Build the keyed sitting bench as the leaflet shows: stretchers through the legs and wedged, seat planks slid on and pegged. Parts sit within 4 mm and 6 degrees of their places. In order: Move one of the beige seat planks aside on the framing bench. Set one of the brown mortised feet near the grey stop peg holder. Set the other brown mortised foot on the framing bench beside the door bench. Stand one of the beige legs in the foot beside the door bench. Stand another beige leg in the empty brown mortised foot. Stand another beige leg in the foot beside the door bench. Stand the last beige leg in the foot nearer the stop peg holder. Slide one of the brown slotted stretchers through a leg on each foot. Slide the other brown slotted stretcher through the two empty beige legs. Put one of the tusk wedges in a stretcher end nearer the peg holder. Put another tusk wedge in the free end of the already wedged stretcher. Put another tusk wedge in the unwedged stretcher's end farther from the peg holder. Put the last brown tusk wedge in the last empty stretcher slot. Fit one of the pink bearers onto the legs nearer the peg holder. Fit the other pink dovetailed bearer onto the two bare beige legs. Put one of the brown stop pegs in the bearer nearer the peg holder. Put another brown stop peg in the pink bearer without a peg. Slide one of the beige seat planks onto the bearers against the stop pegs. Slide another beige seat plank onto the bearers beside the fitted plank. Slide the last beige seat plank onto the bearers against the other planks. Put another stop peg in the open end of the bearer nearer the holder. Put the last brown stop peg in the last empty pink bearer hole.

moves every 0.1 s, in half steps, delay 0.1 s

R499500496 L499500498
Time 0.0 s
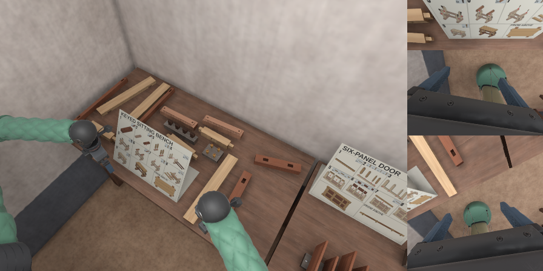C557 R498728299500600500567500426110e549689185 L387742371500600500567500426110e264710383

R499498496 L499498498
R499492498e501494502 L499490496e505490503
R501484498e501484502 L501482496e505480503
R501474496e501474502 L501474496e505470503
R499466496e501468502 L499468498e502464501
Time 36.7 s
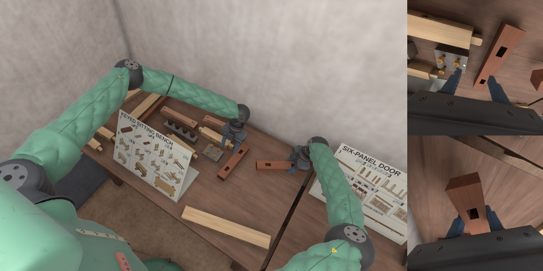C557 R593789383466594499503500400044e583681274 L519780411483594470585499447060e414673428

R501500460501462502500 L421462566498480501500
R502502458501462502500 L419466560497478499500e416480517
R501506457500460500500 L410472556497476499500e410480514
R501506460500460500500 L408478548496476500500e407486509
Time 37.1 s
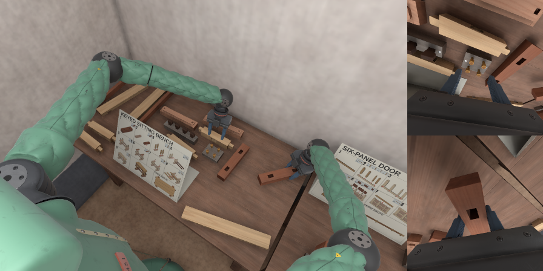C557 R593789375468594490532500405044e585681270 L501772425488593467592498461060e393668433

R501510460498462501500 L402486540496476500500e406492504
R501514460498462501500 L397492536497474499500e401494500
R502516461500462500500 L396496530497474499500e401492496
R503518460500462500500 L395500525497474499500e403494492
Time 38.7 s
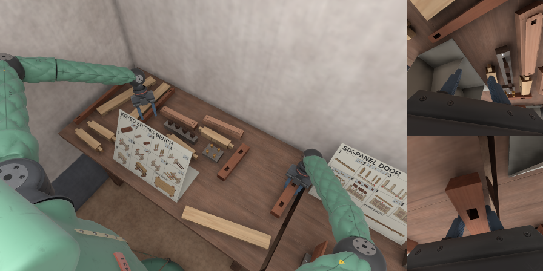C557 R594796359479594473578500438044e587681266 L414770452519589460593496536060e311658414

L398498526498476501500
L398498529497476499500
L395500525497474499500
L393504522497474499500
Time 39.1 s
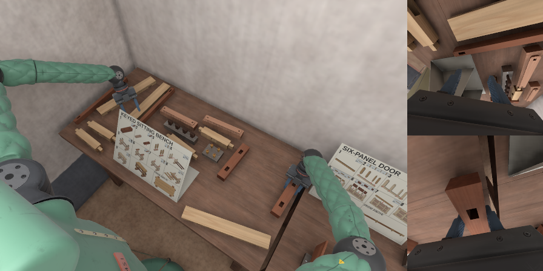C557 R594796359479594473578500438044e587681266 L392770458527589462585497553060e298655406

L395508516497474499500
L394516507497474499500
L397524498497474499500
L397530489497474499500
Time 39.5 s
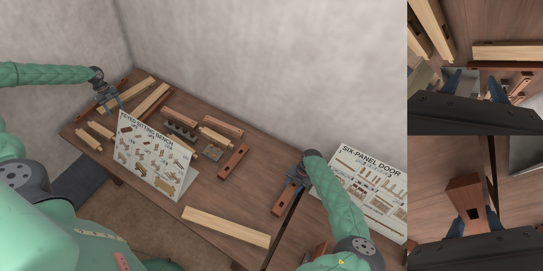C557 R594796359479594473578500438044e587681266 L370773461534588466573498568060e289652398

L398538481497476499500
L406542474498478501500e477494474
Re495500510 L418542471498482501500e479500478
L429536474498484501500
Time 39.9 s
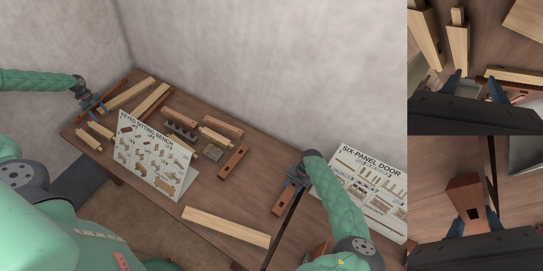C557 R594797359479594473578500438044e587681266 L350782457539587470561500579060e282650391

L447528479499488498500
L461522482500490500500
L479512489
L487506491500498500500
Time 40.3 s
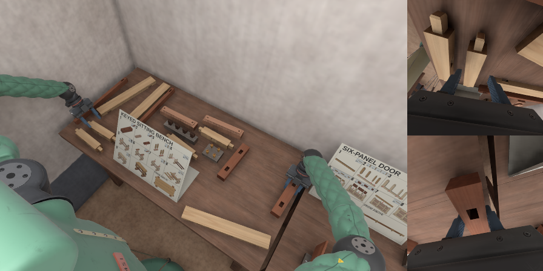C557 R594797359479594473578500438044e587681266 L341787454542587473555500583060e280649389

hold
L498500497
hold
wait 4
L502498496
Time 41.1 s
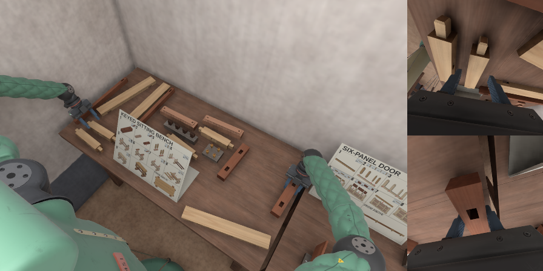C557 R594796359479594473578500438044e587681266 L340787453542587472555500583060e280649389

hold
hold
L499500498
R499500498 L499502498
R499506498 L501514494500498500500
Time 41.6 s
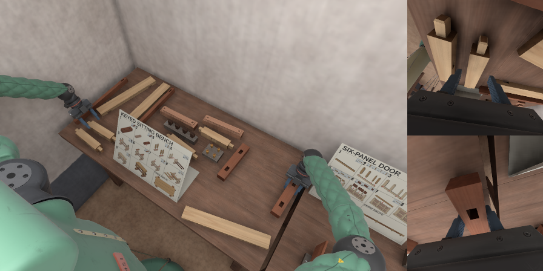C557 R594797359479594473578500438044e587681266 L341787453542587472555500583060e280649389

R499512498 L503526493
R501514497 L505538492
R498514497 L507542493
R498512497 L509536492
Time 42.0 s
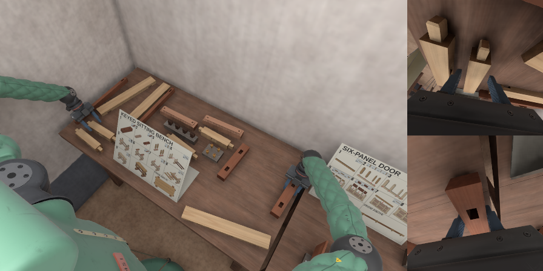C557 R594799359479594473578500438044e586683267 L342795452542586473555500584060e284651393

R501508497 L506528491
R501502497 L504518495
R501500497 L502512496
L501506497
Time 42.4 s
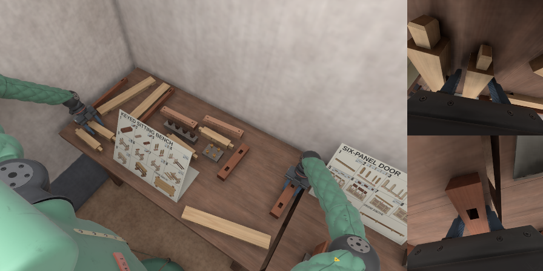C557 R594800359479594473579500438044e585684267 L343799451542586473555500584060e286653396

hold
L501500497
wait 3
R501502497500500500516 L499498498500500500460
L499498498500500500460
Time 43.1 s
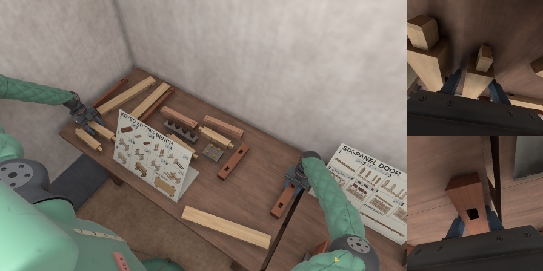C557 R594800359479594473579500438044e585684267 L343800451542587473554500584060e287653396

L501500497500500500460
L501500497500500500460
L501500497500500500460
hold
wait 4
